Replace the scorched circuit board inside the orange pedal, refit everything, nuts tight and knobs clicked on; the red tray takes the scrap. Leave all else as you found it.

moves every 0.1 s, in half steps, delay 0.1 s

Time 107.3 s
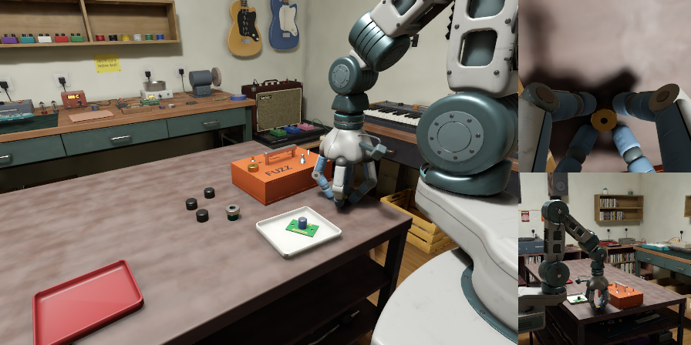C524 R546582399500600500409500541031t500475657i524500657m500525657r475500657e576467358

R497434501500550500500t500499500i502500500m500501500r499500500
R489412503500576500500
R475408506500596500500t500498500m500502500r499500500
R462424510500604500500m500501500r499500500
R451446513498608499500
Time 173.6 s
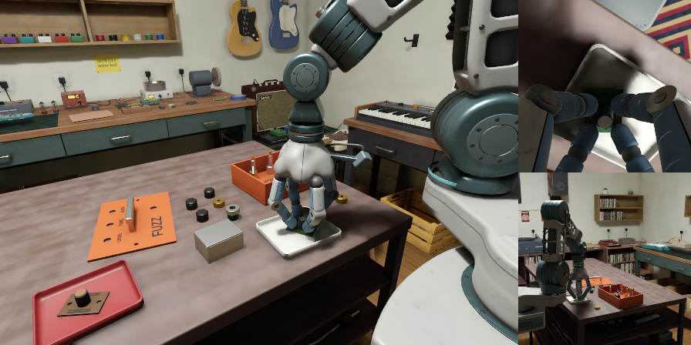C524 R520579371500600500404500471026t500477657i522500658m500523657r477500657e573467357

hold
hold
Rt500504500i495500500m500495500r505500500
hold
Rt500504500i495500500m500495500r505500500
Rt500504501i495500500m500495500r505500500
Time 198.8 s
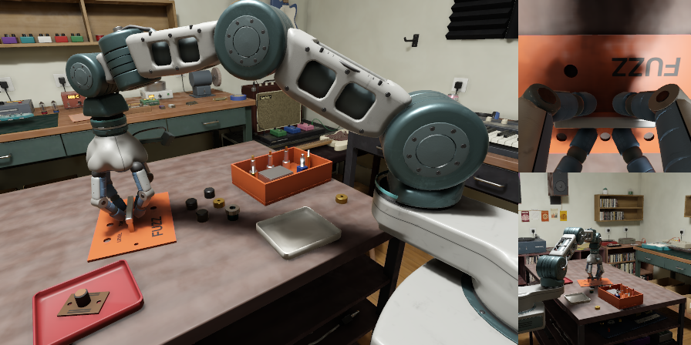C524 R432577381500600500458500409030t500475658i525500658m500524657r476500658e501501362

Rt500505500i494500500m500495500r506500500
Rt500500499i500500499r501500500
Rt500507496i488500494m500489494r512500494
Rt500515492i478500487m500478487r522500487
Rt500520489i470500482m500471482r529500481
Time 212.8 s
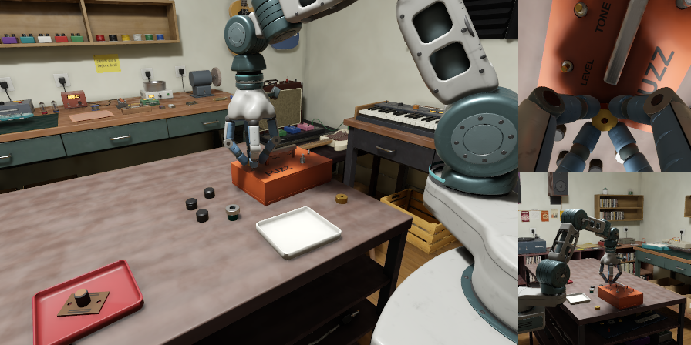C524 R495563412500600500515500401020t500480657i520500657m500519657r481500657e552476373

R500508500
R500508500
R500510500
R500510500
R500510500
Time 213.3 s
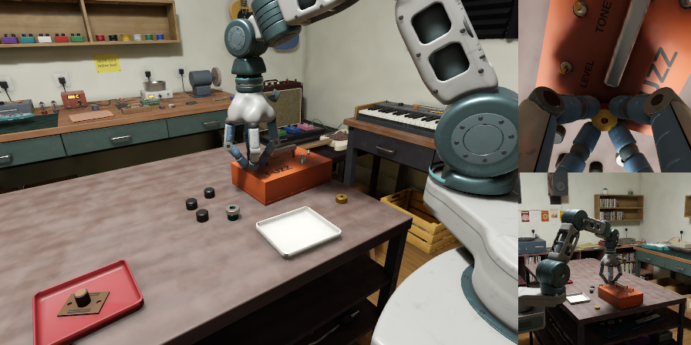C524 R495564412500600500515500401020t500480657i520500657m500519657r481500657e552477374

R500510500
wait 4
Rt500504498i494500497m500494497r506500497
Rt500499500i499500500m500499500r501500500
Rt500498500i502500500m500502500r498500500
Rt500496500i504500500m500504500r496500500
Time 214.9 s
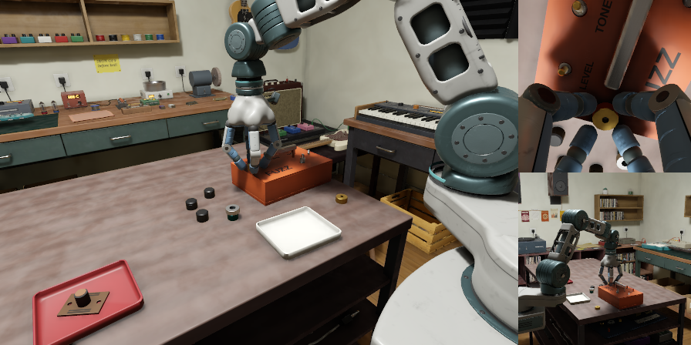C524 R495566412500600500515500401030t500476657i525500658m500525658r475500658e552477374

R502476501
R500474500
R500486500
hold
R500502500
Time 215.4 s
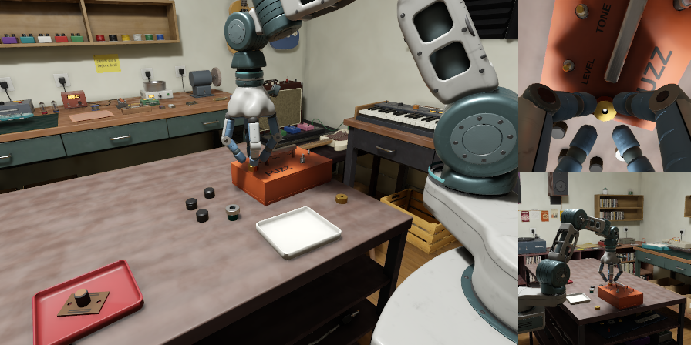C524 R495561412500600500515500401030t500476657i525500658m500525658r475500658e553476373

hold
R500502500500498500500t500505501i494500500m500493500r506500500
R500502500500492500500t500510501m500489500r511500500
R500504500500486500500t500505500i494500500m500494500r505500500
R500504500500476500500t500505500i494500500m500494500r506500500
R500504500500470500500t500503499i497500499m500497499r502500499
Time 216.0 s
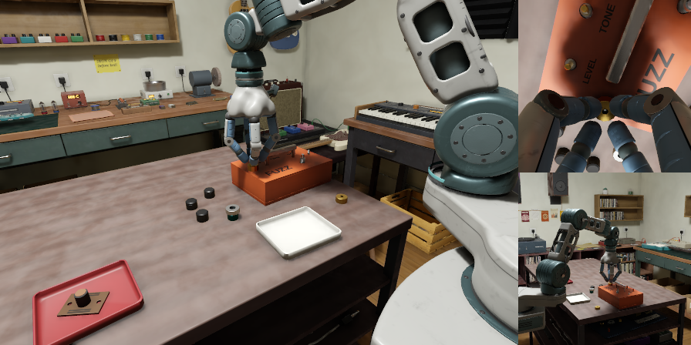C524 R495561412500600500520500402015t500483658i520500658m500517658r483500658e553476373

R500504500500470500500t500505498i496500497m500495497r505500497
R500504500500472500500t500501500i497500500m500499500r501500500
R500504500500478500500r500500501
R500504500499486502500
R500504500499492502500
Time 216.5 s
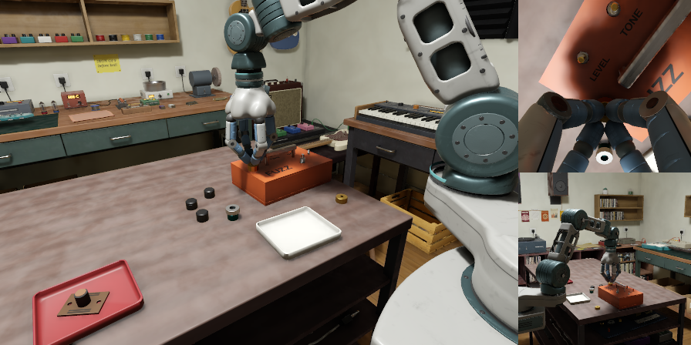C524 R495562412500600500544500410008t500486657i514500657m500514657r486500657e553476374

hold
hold
hold
R501512498
R501522498500508500500
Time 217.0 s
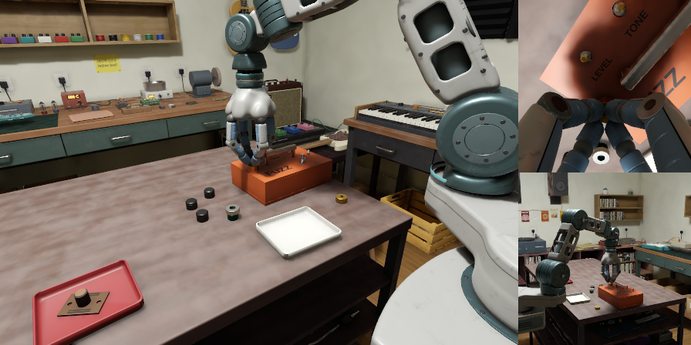C524 R495562412499600500547500412009t500486658i514500658m500514658r485500658e553476374

R500518500499550497500
R500516500499596497500i501500500
R500516500498620499500
R500516500500626500500
R500516500498626499500r501500500
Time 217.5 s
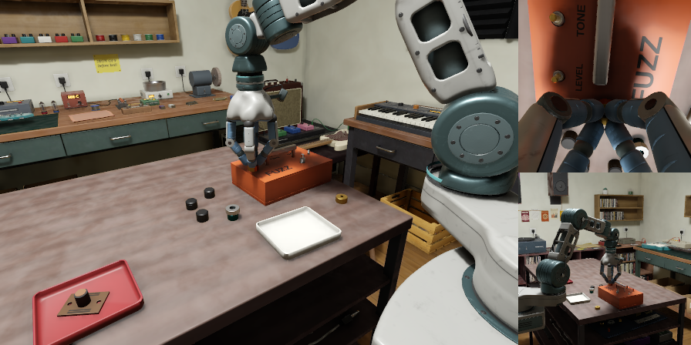C524 R495563412499600500482500402009t500486658i514500657m500514657r486500658e552476374

R500516500498626499500e495500501
R500516500498626499500e495502501
R500516500499624497500e493500500
R498516499499624497500
R500516500498626499500
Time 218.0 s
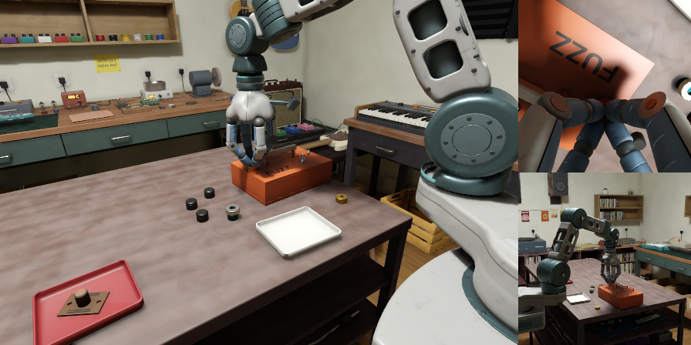C524 R495563412500600500404500474009t500486658i514500657m500514657r486500658e551475373

R500516500498626499500
R498516499498626499500
R498516499498626499500i501500501
R498516499498626499500
R499516502500626500500
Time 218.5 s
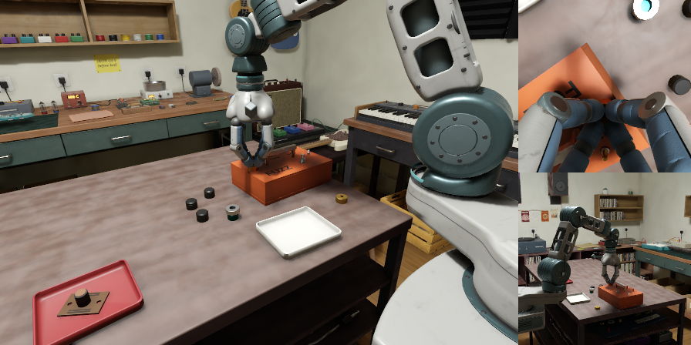C524 R496563412500600500435500576009t500486658i514500657m500514657r486500658e549473371

R499516502500624500500
R499516502498626499500r501500499
R499516502498626499500i502500501e492502498
R497516501500626500500e494500499
R499516502500626500500
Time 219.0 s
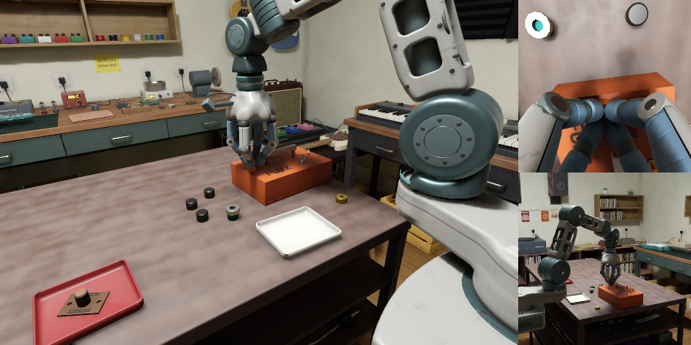C524 R495564412500600500539500592009t500486658i514500657m500514657r486500657e547472370

R499516502498626499500r500500501
R499516502499626497500
R499516502499624497500
R500516500501626498500r499500500
R500516500500626500500
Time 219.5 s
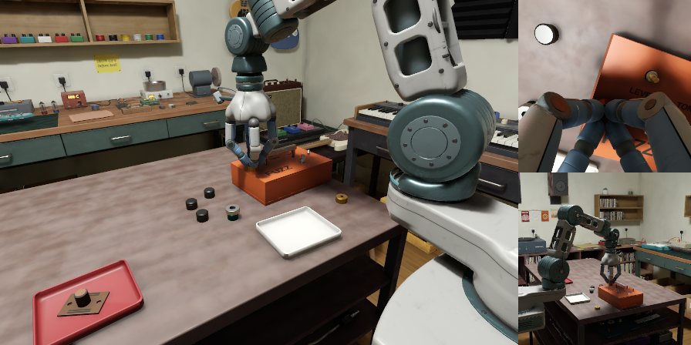C524 R495564412500600500600500505009t500486658i514500657m500514657r487500657e545471368

R500516500500618500500t500500499
R500516500498576499500i503500501m500501500
hold
R500516500498506499500t500500501
Rt500499500i501500500
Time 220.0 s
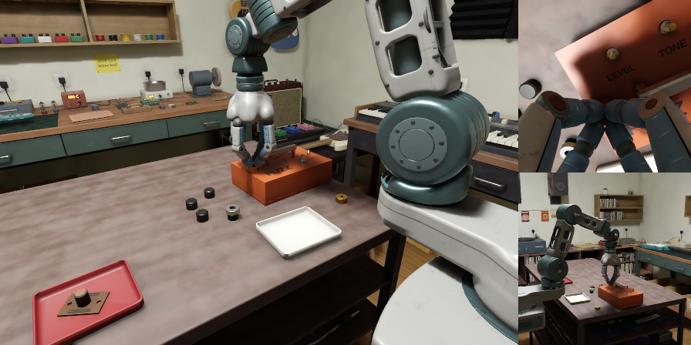C524 R495564412500600500581500441009t500486657i514500657m500514657r486500657e543471365

Rt500501499i497500498m500496498r504500498
R500510500500486500500i496500498
R500500500500460500500i496500499
R500494500500428500500t500501500e514502508
R500494500500398500500
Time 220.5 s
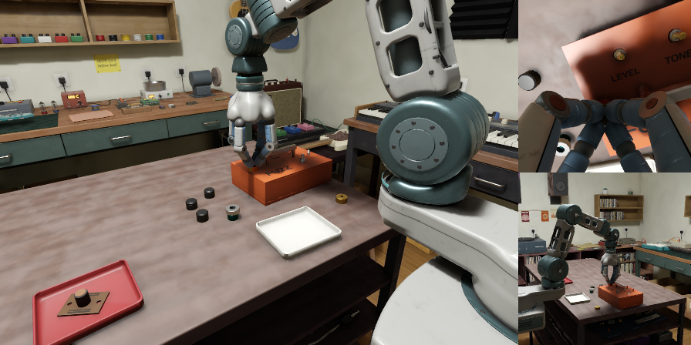C524 R495564412500600500591500458008t500486656i514500657m500514656r487500656e543471365

R499496502500382500500
R500502500500378500500
R500504500499380502500
R502502501499422502500
R500502500500470500500
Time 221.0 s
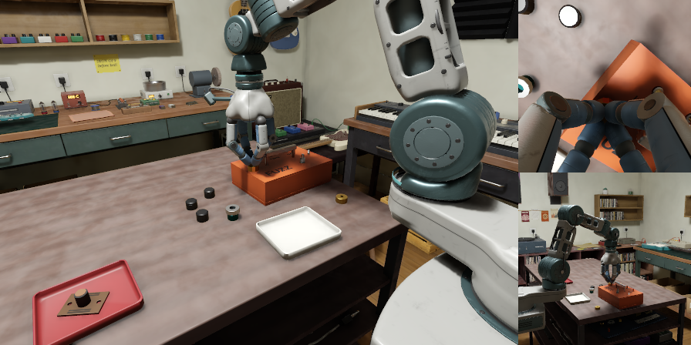C524 R495563412500600500588500548006t500487656i512500656m500512656r488500656e546472368

hold
hold
hold
R502502501500466500500
R502502501500428500500
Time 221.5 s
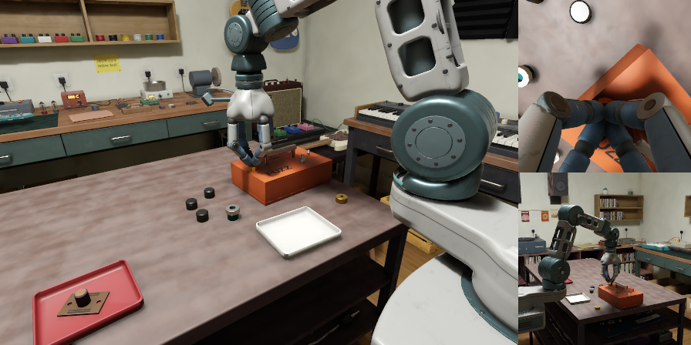C524 R495563412500600500579500561006t500487656i512500656m500512656r488500656e546472368

R502502501499400502500
R500502500499384502500
R499502502500378500500
R500502500500376500500
R500502500500376500500
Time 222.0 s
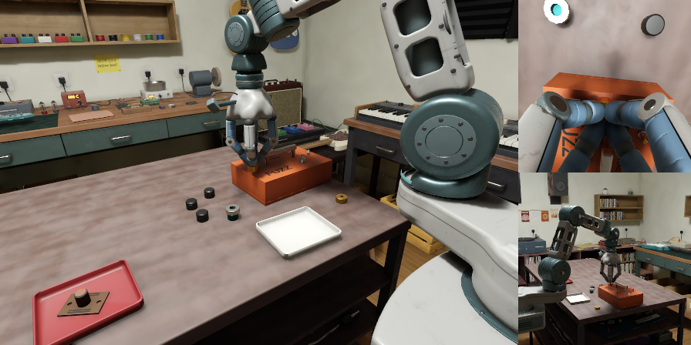C524 R495563412500600500494500600006t500487656i512500656m500512656r488500656e548472370

R502502501500376500500
R500502500499376502500t500499500i499500499m500501500r499500500
R500502500499376502500t500501500i497500499m500499500r502500500
R500502500500376500500t500501500
R500502500500376500500m500498499r502500499
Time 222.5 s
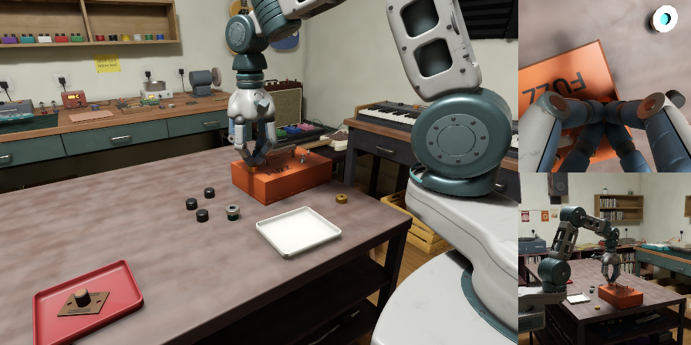C524 R496563412500600500408500538007t500487656i512500656m500513656r488500656e550473371

R500504500500376500500t500499501i502500501m500501501r498500501
R500502500500376500500
R500502500502376501500
R500502500502376501500
R500502500500376500500i501500500e509510508
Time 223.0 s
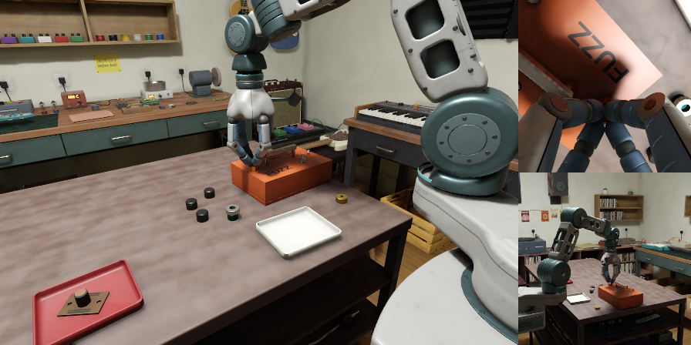C524 R495563412500600500426500433009t500486657i513500657m500514657r487500657e551474372

R500502500500376500500
R501504498500376500500
R500504500500382500500
R500510500500404500500
R500518500500438500500
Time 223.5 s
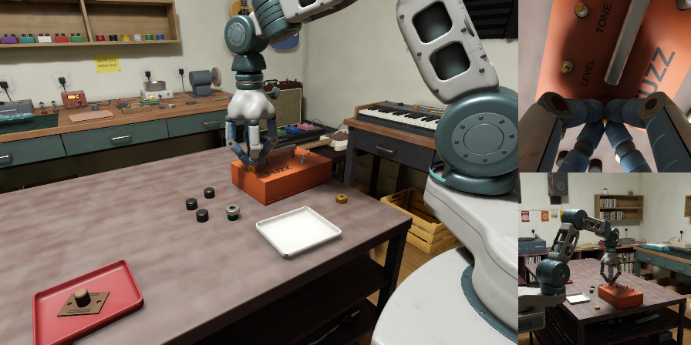C524 R495563412500600500524500403009t500486657i514500657m500514657r486500657e552476374

R500516500500512500500
R501514503500582500500m500502501
R501514503500618500500m500503502
R501514503500626500500
R501514503500628500500m500503503
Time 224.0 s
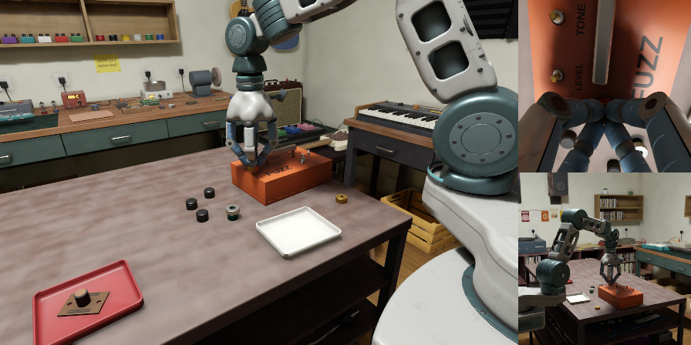C524 R495564412499600500482500402007t500486657i514500657m500512656r486500657e552476374

R501514503501628498500
R501514503499628497500m500504503
R501514503499628497500
R502514501498628499500m500505503e496500500
R502514501501628498500m500506504e496502500
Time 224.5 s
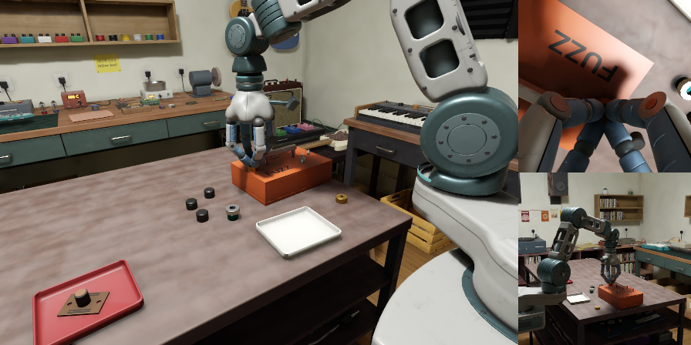C524 R495564412499600500404499473007t500486658i514500657m500512656r486500657e551474373

R502514501499626497500
R502514501498626499500m500507504
R502514501498628499500
R503514499499628497500m500508504
R503514499499626497500m500509504
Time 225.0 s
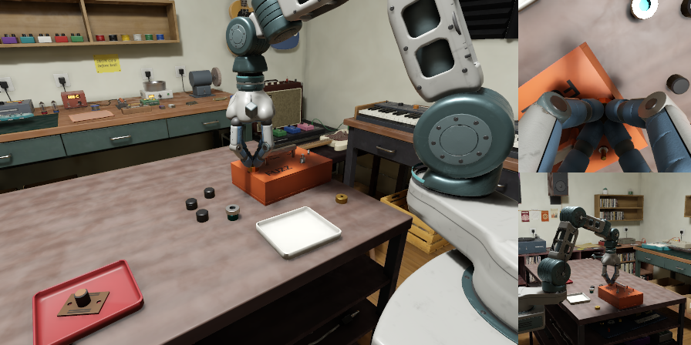C524 R495564412499600500434499575007t500485658i514500657m500511656r486500657e550474372

R503514499498626499500
R503514499498628499500m500510505
R503514499497628498500
R501514498497626498500m500511505
R501516498498626499500
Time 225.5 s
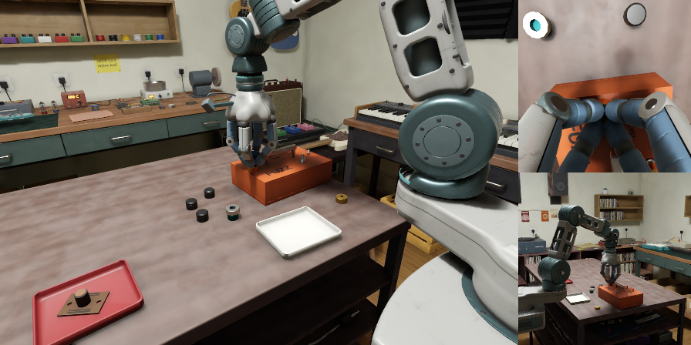C524 R495564412499600500539500592007t500486658i514500657m500512657r486500658e547472369

R501516498498628499500m500511505e492500498
R501516498498628499500m500512505
R503516499498626499500
R501516498498626499500m500512506
R501516498499626502500
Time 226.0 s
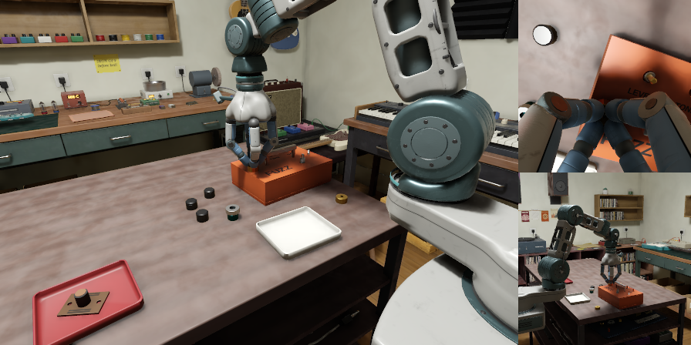C524 R495564412500600501600500505007t500486658i514500657m500513657r486500658e545472367

R501516498499618502500m500512506
R498516499498578499500m500513506
R498516499498532499500
hold
Rm500513505
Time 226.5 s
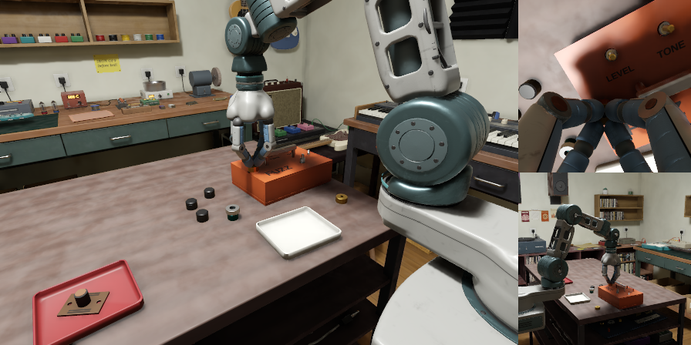C524 R496563412500600500581500441008t500486658i514500657m500513657r486500658e542471365

hold
R498512499500488500500
R501504498500462500500m500514506
R501500498500430500500
R502498501499400502500m500504502
R500498500499382502500m500492497
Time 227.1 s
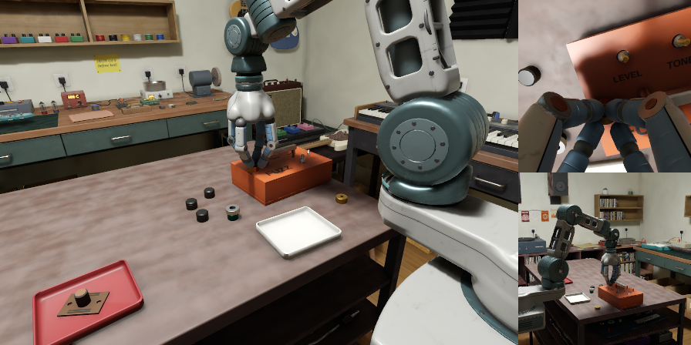C524 R495563412500600500594500465019t500486658i514500657m500524662r486500658e543471366

R500502500500376500500m500490495e518502513
R500502500502376501500m500492496
R502502501499376502500
R500502500499376502500
R500504500500376500500
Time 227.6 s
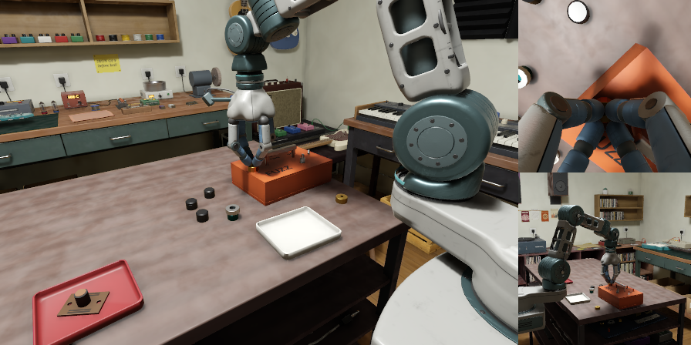C524 R496563412500600500574500567010t500486658i514500657m500515658r486500658e547472369

R500502500500378500500
R500502500500378500500
R500502500500376500500
R502504501500376500500
R500502500500376500500
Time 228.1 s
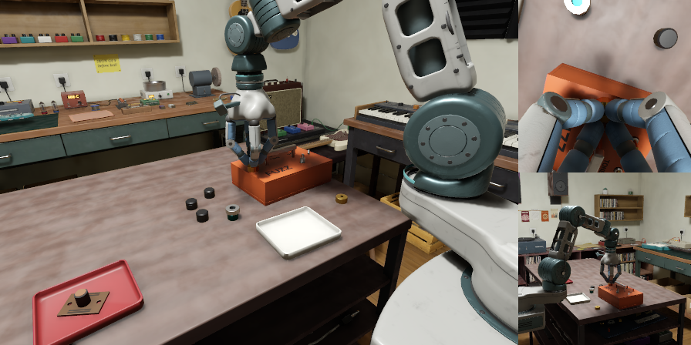C524 R495563412500600500472500596010t500486658i514500657m500515658r486500658e549473370

R498502499500376500500
R500502500500376500500
R500504500500376500500
R502502501500376500500
R500502500500376500500
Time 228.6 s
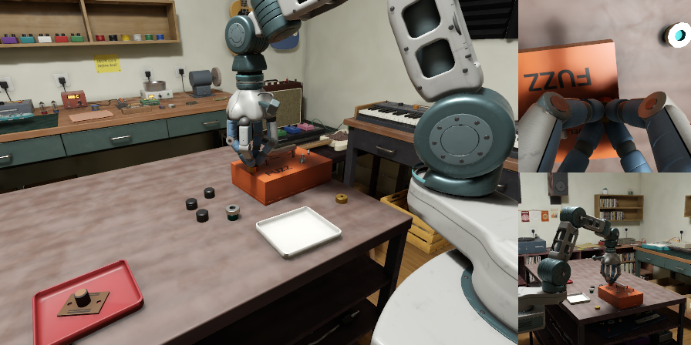C524 R495563412500600500401500516010t500486658i514500657m500515658r486500658e550474372

R500502500500376500500
R500502500500376500500e509510508
R500502500500376500500
R500502500500378500500
R498502499500376500500
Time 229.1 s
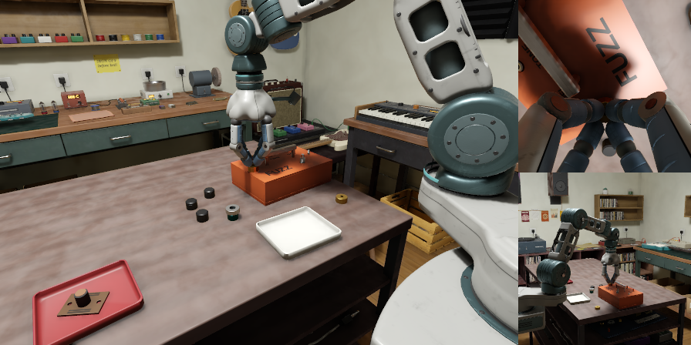C524 R495563412500600500434500425010t500486658i514500657m500515658r486500658e552476373

R500502500500376500500
R502510501500390500500
R500522500500416500500
R498524499500474500500
R501522498500550500500
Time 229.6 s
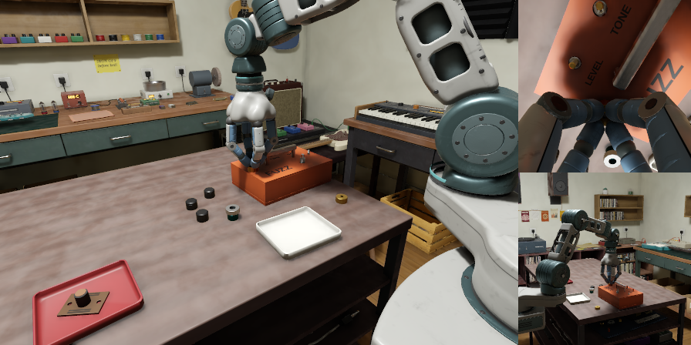C524 R495564412500600500537500407009t500486657i514500657m500515657r486500657e552477374

R500522500500604500500
R500522500498624499500
R500522500498628499500
R498522499499628497500i500500501m500499501r499500501
R498522499499626497500e493502500
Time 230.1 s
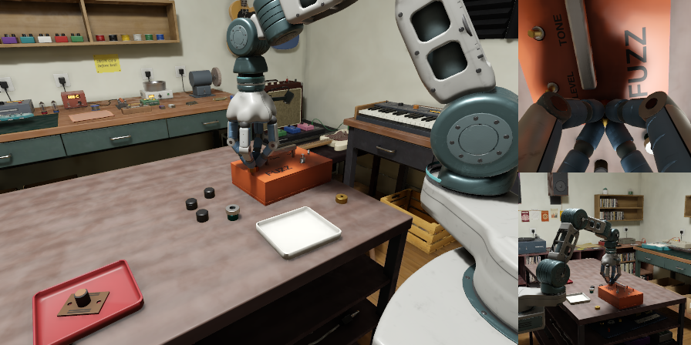C524 R496564412499600500461500408009t500486657i514500657m500515657r486500657e552476374

R497522501498626499500
R497522501498626499500
R497522501499628497500
R497522501499628497500
R499522502498626499500r498500501
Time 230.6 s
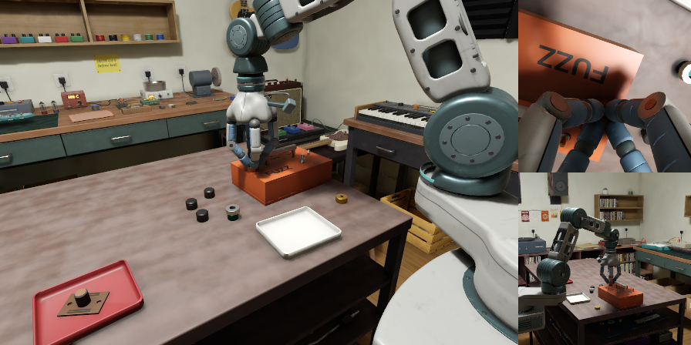C524 R496564412499600500400499496009t500486657i514500657m500514657r486500657e551475373

R499522502498626499500
R499522502498626499500
R499522502499628497500
R499522502499628497500e490502501
R501522503498628499500i501500501
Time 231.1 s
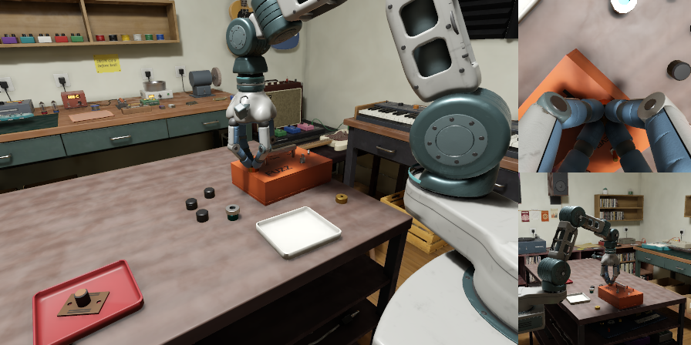C524 R495564412499600500452499588009t500486658i513500657m500514657r486500657e549473371

R501522503498626499500
R501522503498626499500i502500501
R502522501498628499500
R502522501498628499500
R502522501498626499500
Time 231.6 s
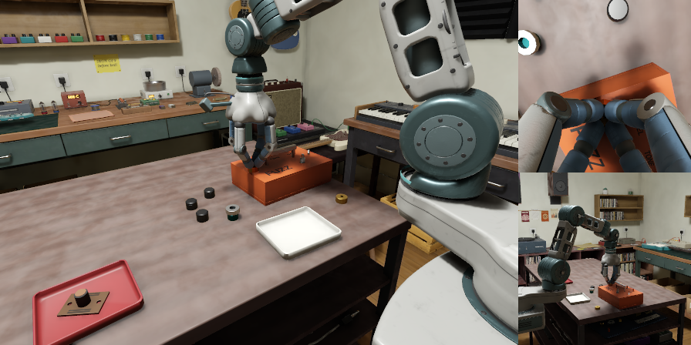C524 R495564412499600500558500581009t500486657i513500657m500514657r486500657e547472369

R500522500498626499500
R500522500498628499500i503500501
R500522500498628499500
R500522500500626500500m500501501e489500496
R500522500500600500500i503500501e492500498
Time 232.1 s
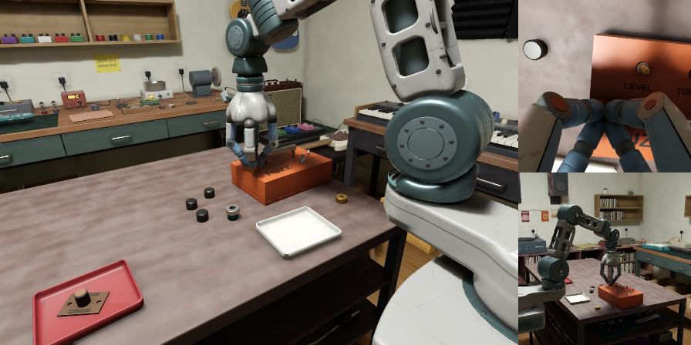C524 R496564412500600500598500483008t500486657i514500657m500513657r486500657e544471367

R500522500500554500500m500502501e493502500
Rr497500502
Rt500499501m500503502
hold
R499520502499496497500m500504502
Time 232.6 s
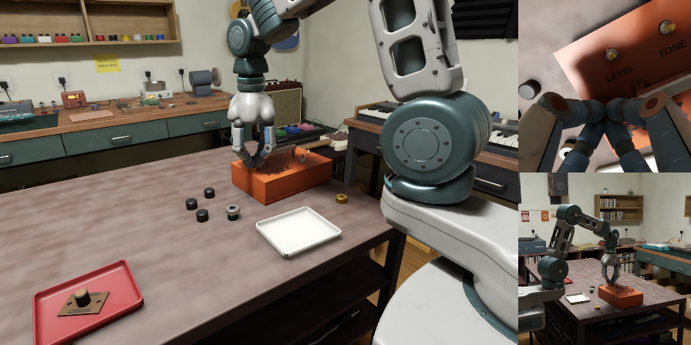C524 R496564412499600500581501442007t500487657i515500658m500512657r487500657e543471366

R499508502499474497500t500498501i500500501
R499498502500446500500i499500500r496500502
R500496500500416500500m500504502
R501498498500394500500r498500501
R498502499500384500500t500501499i499500499m500499499r501500499
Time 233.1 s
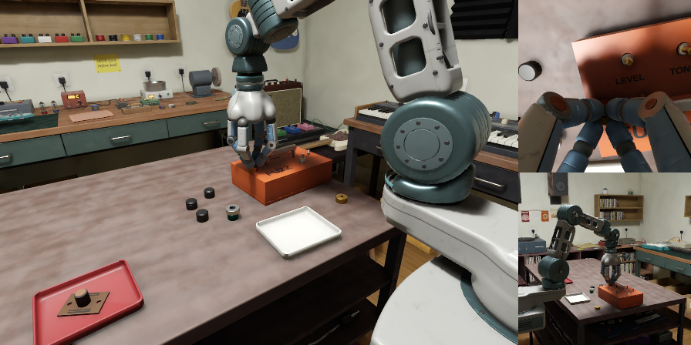C524 R495563412500600500597500474011t500485658i515500658m500516659r484500659e544471366

R500502500500382500500r502500499
R502502501500382500500m500498499r502500499
R500502500500380500500
R500504500499380502500
R500504500499382502500
